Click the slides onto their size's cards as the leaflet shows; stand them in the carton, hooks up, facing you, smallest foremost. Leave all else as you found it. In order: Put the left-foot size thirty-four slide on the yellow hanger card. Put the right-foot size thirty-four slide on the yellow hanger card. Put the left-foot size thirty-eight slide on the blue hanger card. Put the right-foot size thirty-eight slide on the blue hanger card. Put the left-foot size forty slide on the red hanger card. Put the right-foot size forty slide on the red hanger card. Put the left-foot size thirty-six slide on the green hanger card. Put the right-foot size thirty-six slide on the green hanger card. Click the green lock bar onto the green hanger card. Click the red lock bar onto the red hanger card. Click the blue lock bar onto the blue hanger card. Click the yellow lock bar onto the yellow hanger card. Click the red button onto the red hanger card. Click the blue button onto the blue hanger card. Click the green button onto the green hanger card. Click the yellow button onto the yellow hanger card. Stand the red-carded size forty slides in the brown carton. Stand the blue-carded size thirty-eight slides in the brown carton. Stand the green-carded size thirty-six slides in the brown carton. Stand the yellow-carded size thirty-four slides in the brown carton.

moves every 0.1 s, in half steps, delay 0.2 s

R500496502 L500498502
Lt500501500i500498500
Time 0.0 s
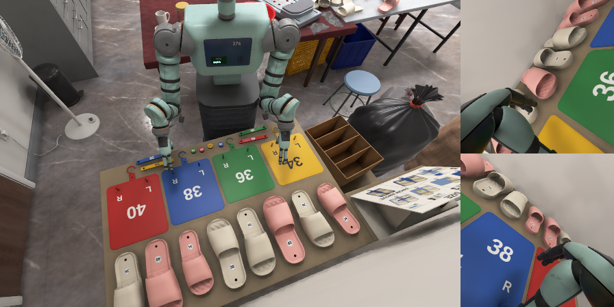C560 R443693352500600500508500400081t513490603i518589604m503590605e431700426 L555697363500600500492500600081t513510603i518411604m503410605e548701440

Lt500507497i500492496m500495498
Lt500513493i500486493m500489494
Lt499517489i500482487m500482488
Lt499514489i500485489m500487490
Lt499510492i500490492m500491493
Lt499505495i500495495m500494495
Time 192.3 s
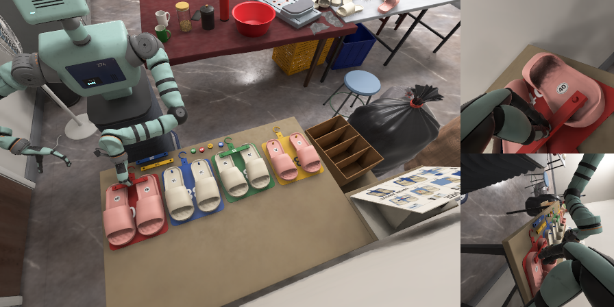C560 R325698343519584449594500534081t512487602i518592603m504592604e235663393 L394717336498600499465500594000t512466605i518457606m503457605e444688404

L506496499t502493498i499504498m500501500e504494497
L506470501t502494498i499503499e507486493
L508440513t502499500i500497501m500496501
L514430532t502509500i501486502m500489501
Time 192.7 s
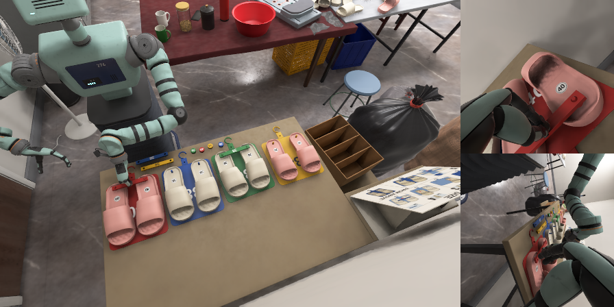C560 R325698342519584449594500534081t512487602i518592603m504592604e235663393 L394717336498600500465499594000t511465604i518461604m504458604e444687404

L523458559t502516500i500481501m500486500
L532492578500500498500t501516500i501482500m500485500
L538510585i499488499m500489500
L540514584502502498500
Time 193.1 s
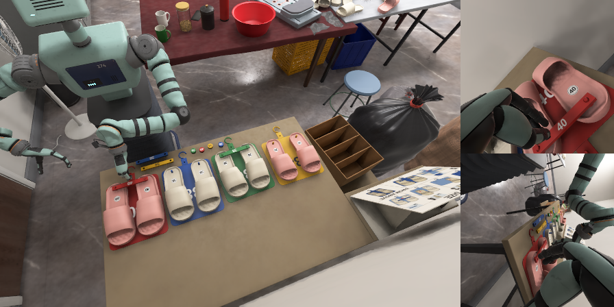C560 R325698342519584449594500534081t512487602i518592603m504592604e235662393 L397707342498600499465500594008t513472604i518451606m504450605e448686405

L540514584
L537516581i500499500
L528524564
L518530545
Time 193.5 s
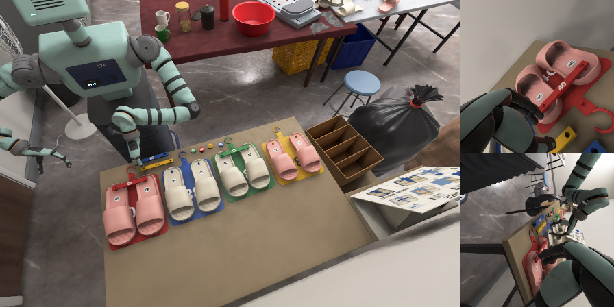C560 R325698342519584449594500534081t512487602i518592603m504592604e235663393 L405710360499600499466501594030t513482604i517440605m504439605e458692418

L511520525
hold
hold
hold
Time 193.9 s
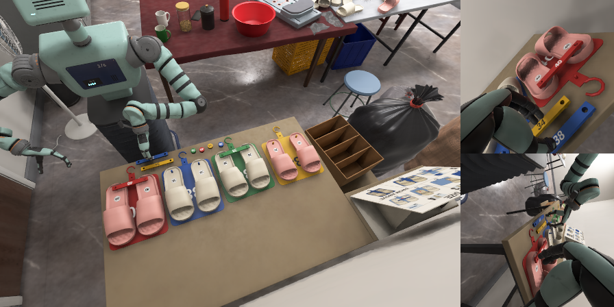C560 R325698342519584449594500534081t512487602i518592603m504592604e235663393 L409715370499600499466501594031t513483604i518439605m504439605e463694428

L501524504500498498500e501502506
L501550506502494498500e499510514
L501548506e499512516
L501536504t500497500i500503500m500502500e502506512
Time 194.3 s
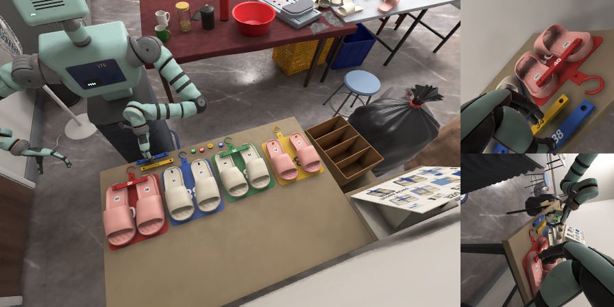C560 R325698342519584449594500534081t512487602i518592603m504592604e235663393 L409718370500600500466500594031t513483604i518439605m504439605e463695429

L502520502t500495500i500505500m500505500
L500506502i500505500
L501504504t500496500i500505500m500504500
Lt500496500i500505500m500504501
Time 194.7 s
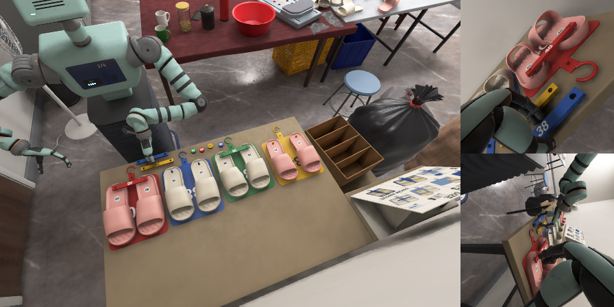C560 R325698342519584449594500534081t512487602i518592603m504592604e235663393 L409726370501600500464500593027t513481604i518441605m504441605e463696431

Lt500496500i500505500m500503501
Lt500496500i500505500m500503501
Lt500501500i500506500m500498500
Li500504500
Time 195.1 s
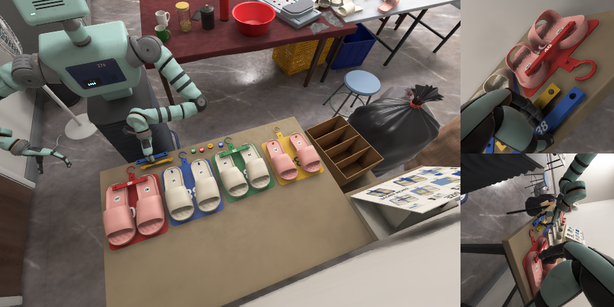C560 R325698342519584449594500534081t512487602i518592603m504592604e235663393 L409726371501600500464500593016t513477604i518447605m504448605e463696431

Lt500494499i500503499m500501500
Lt501488497i500505497m500503499
Lt501485496i500507497m500504499
Lm500504499
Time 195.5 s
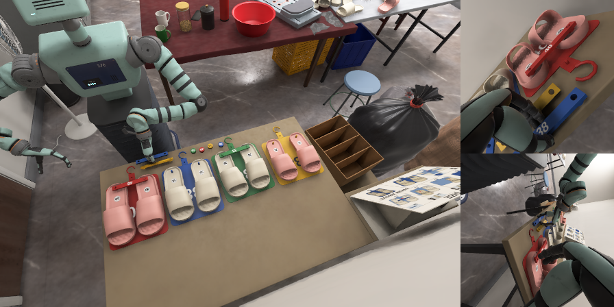C560 R325698342519584449594500534081t512487602i518592603m504592604e235663393 L409726371501600500464500593016t513478605i518450606m504448605e463696431

L500478502
L500446502
L508418499i499508497m500505498
L519404494e508470466
